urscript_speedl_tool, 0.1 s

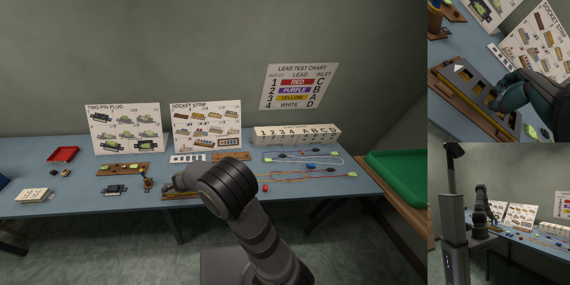R -132 669 424, 0 100 0, -7 0 100, 25, tips 13 23 103, 17 58 104, 3 63 105. Base. Camera 723, 0 68 73, 100 0 0

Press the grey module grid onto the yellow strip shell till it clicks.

speedl(in_tool([-0.001, -0.003, 0.005, 0.00, 0.00, 0.00]), a=5)
rq_move(153)
set_thumb([-0.007, -0.053, -0.002])
set_index([-0.003, 0.047, 0.000])
set_middle([0.000, 0.015, -0.003])
set_base([0.000, 0.000, 0.00])
